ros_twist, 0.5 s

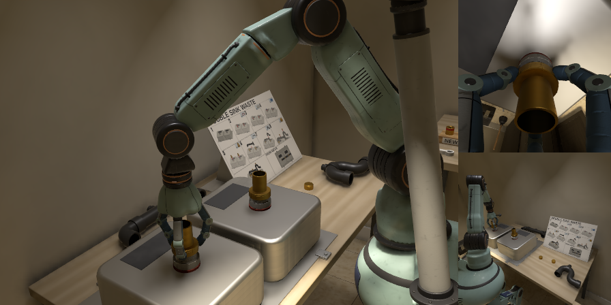R 376 259 178, 0 0 -100, -98 17 0, 49, tips 0 -31 146, 29 17 146, -28 17 146. Base. Camera -51 947 725, 38 -84 -39, -92 -39 -5

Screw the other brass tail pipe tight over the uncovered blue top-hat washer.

twist: {linear: {x: 0.000, y: -0.006, z: -0.001}, angular: {x: 0.00, y: 0.00, z: -2.21}}
gripper: {position: 0.034}
thumb: {thumb_x: 0.000, thumb_y: 0.000, thumb_z: 0.000}
index: {index_x: 0.000, index_y: 0.000, index_z: 0.000}
middle: {middle_x: 0.000, middle_y: 0.000, middle_z: 0.000}
cmd_vel: {linear: {x: 0.000, y: 0.000}, angular: {z: 0.000}}
